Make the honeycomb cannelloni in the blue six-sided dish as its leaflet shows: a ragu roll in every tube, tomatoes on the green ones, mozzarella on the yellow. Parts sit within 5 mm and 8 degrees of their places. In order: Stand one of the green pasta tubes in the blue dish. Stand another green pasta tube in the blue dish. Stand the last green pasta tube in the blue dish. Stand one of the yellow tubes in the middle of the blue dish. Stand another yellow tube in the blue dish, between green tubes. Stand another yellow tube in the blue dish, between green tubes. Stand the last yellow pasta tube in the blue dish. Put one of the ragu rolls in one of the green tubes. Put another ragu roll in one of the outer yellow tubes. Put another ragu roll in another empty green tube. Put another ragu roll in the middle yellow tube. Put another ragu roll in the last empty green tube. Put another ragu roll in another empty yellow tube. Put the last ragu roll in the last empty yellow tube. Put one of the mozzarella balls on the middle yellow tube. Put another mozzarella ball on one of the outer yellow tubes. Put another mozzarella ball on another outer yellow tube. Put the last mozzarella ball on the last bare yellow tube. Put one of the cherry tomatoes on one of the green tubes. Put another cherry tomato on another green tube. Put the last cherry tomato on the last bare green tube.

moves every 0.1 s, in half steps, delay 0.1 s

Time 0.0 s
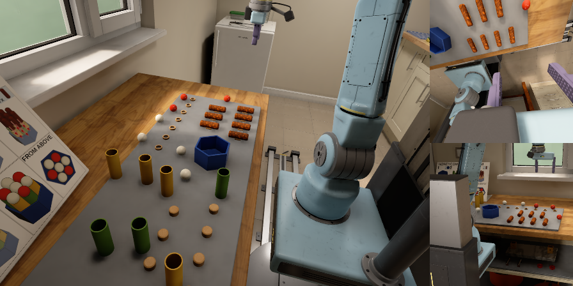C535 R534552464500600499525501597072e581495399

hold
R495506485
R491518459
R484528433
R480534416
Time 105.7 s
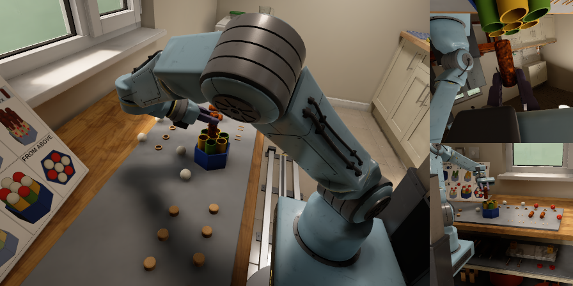C535 R504584388587543524474499597022e508526322

hold
R500500500500500500500
hold
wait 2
R502506501501500498500
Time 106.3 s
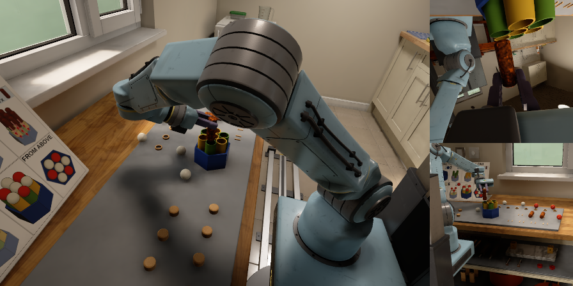C535 R504585388587542524474500597022e507526322

R502510501
R500516500501500498500
R500520500
R500530500
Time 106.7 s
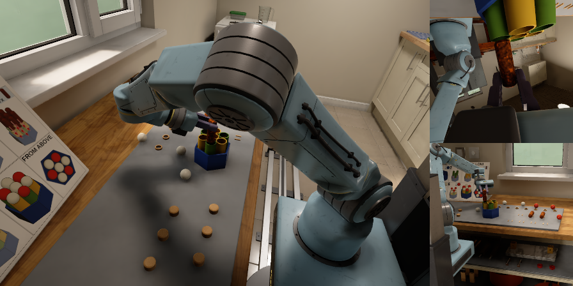C535 R504588388588541524474499597022e506529321

R502534501
R500528500
R500516500
R500516500
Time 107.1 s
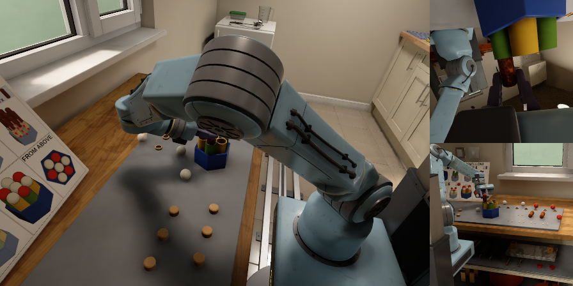C535 R504594388588541524474500597022e503531322

R500520500
R500516500
R500510500
hold
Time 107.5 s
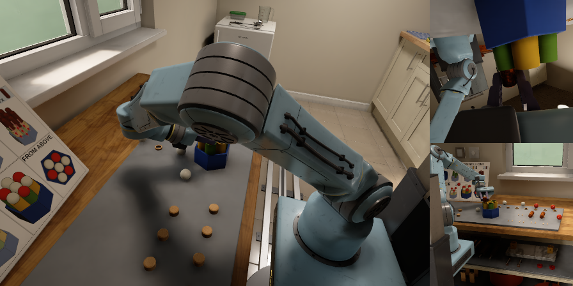C535 R504598388588541524474499597022e502533322

hold
hold
R500500500500500500507
hold
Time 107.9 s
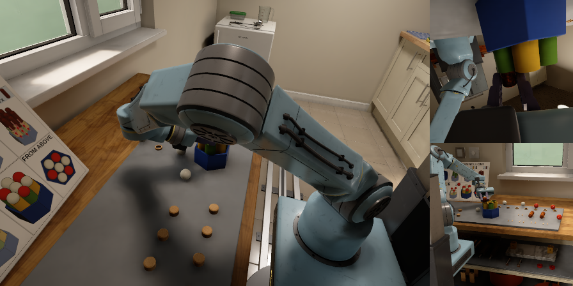C535 R504598388588541524474499597022e502533322

hold
hold
R500486500500500504500
R499462497499502513500e527468498
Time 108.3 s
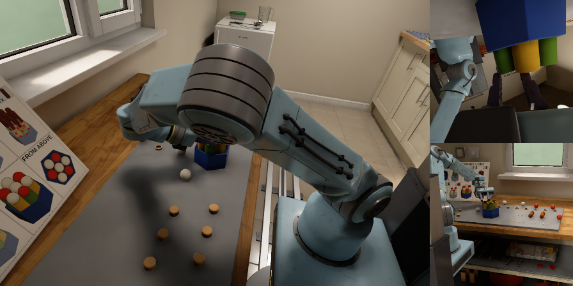C535 R504598388588541524474499597029e503532322

R499440497500506522500
R498424499500508530500
R500430511499508534500
R503452525498508536500
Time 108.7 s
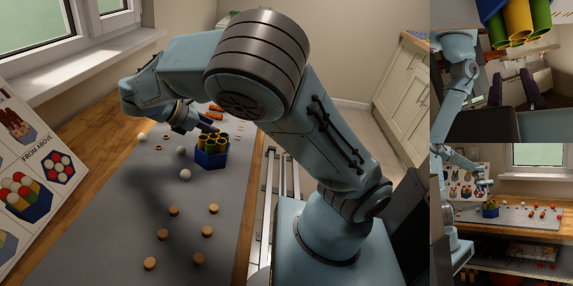C535 R504584388579557520479495598029e515518324

R501476539500510537500
R504492549501510535500e528472533
R505506556499508534500e520480534
R505516561498510536500e518482540
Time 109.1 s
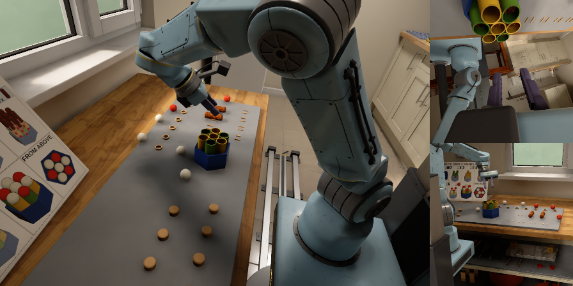C535 R504579397563576515487490599029e522511332

R508524566500510537509
R507530568501508535500
R506532570501508535500
R507534572500510537500
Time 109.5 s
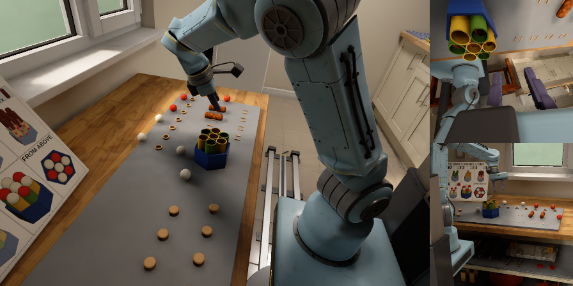C535 R506585412541591511497489599038e525508343

R507534572500510537500
R507532572502508538500e509496558
R505532571502508538500
R505532571500508537500
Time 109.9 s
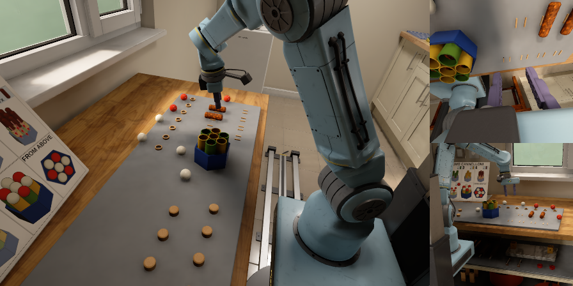C535 R507592428515598509507489599038e527507356

R506532574500508537500
R507532572500508537500
R507534568501510535500
R504536560501510535500e515510569
